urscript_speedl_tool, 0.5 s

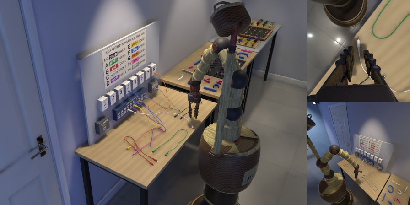R 310 1343 1942, 1 100 -7, -99 0 -16, 26. Base. Camera 1453, 1 54 84, 100 -1 0

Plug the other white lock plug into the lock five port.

speedl(in_tool([-0.010, -0.001, 0.127, -0.01, -0.02, -0.04]), a=5)
rq_move(206)
set_base([0.000, 0.000, 0.000])
